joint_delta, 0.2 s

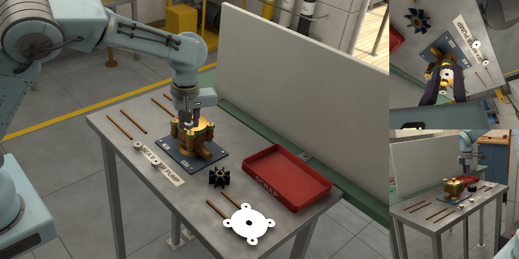R joints 52 29 41 96 -42 75 -93, 518 -202 146, 0 0 -100, -92 39 0, 25. Torso joints 478. Base. Camera 31 -811 717, 52 61 -60, 78 -63 4

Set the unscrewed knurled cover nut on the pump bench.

R485479463518533483737490 B500500500
